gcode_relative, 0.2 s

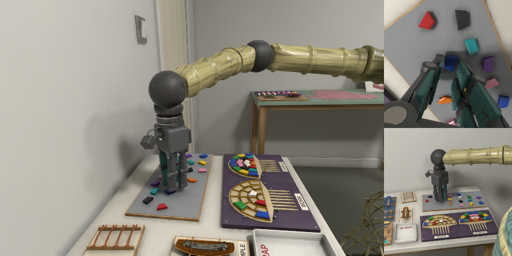R 827 224 40, 0 0 -100, 66 -75 0, 23. Camera 689 743 338, 16 -94 -29, -99 -15 -4

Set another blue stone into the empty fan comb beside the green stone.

G91 G1 X-0.5 Y-0.4 Z-6.8 A0.0 B0.0 C-0.6 S22.9
